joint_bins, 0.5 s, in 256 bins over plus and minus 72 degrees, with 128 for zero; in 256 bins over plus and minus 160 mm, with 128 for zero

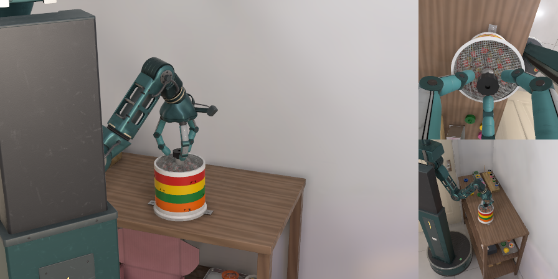R joints 87 21 119 11 -101 169, 120 -415 174, 0 0 -100, -33 95 0, 47, tips 0 -33 152, 27 16 153, -27 16 152. Torso joints 749. Base. Camera -1288 316 830, 80 -47 -37, -50 -86 0

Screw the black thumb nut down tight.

136 128 144 145 119 123 82 128 128 128 128 128 128 128 128 128 128 128 128 128
